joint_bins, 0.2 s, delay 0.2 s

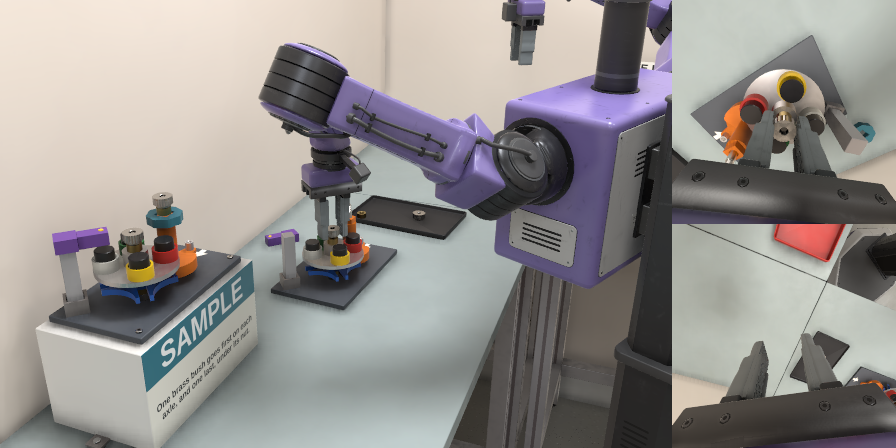R joints 135 66 72 99 -11 -144 36, 449 -349 325, 0 0 -100, -82 57 0, 40. L joints 140 52 36 123 -48 -79 55, 423 231 109, 0 0 -100, 35 94 0, 26. Torso joints 691. Base. Camera -472 1036 653, 68 -61 -41, -68 -74 -1

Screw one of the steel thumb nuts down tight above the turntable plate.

128 128 128 128 129 128 128 108 115 136 143 128 125 117 52 45 127 128 128 128
